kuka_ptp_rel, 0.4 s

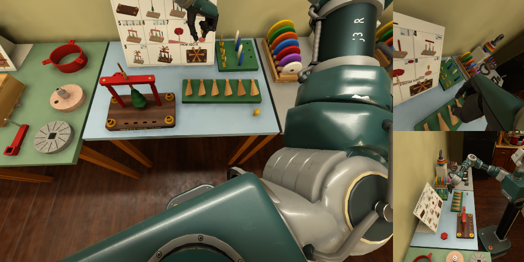R joints 113 39 -115 92 79 -104 128, 577 -246 1035, 0 0 -100, 15 -99 -1, 8, tips 15 29 124, 16 61 125, 6 43 74, -10 40 66, -22 39 60. Torso joints 681. Base. Camera 109 -28 1379, 38 -16 -91, -40 -92 0

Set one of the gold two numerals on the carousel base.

PTP_REL {A1 -7.63, A2 0.86, A3 -3.26, A4 -13.61, A5 0.47, A6 2.14, A7 5.96}
GRIP(6.3)
SET_thumb({thumb_x 0.1, thumb_y 0.1, thumb_z 1.0})
SET_index({index_x -0.8, index_y 4.1, index_z 0.8})
SET_middle({middle_x 0.0, middle_y 0.0, middle_z 1.1})
